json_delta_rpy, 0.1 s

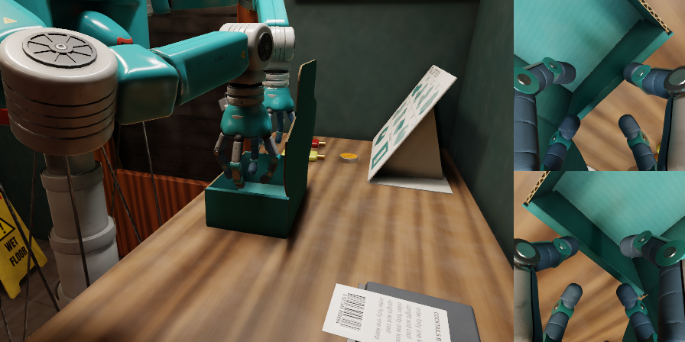R 429 -88 113, 1 2 -100, 100 -10 0, 49, tips 0 -31 123, 31 0 123, 0 31 123, -31 0 123. L 442 125 114, 1 -1 -100, -99 16 -1, 55, tips 0 34 123, 34 0 123, 0 -34 123, -34 0 123. Base. Camera 563 -654 340, -19 92 -35, 98 20 1

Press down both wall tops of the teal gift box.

{"right": {"position": {"x": -0.6, "y": -0.1, "z": -0.7}, "rotation": {"roll": -0.3, "pitch": 0.1, "yaw": 0.1}}, "left": {"position": {"x": 0.8, "y": 1.6, "z": -0.3}, "rotation": {"roll": 0.1, "pitch": 0.0, "yaw": 0.8}, "grip": 0.33, "thumb": {"thumb_x": 0.0, "thumb_y": 8.3, "thumb_z": 2.1}, "index": {"index_x": 9.8, "index_y": 0.0, "index_z": 3.0}, "middle": {"middle_x": 0.0, "middle_y": -10.8, "middle_z": 3.0}, "ring": {"ring_x": -10.7, "ring_y": 0.0, "ring_z": 3.0}}}
